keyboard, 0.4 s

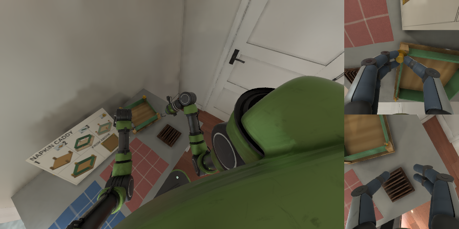R -21 673 444, -19 92 33, 89 2 46, 50, tips 0 -34 146, 12 33 147, -12 33 147. L -295 749 376, 4 100 -5, -63 6 77, 7, tips 0 11 145, 12 -14 146, -12 -11 146. Base. Camera 1656, 0 84 54, 100 0 0

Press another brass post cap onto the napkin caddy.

L> a3 f2 w3 x7
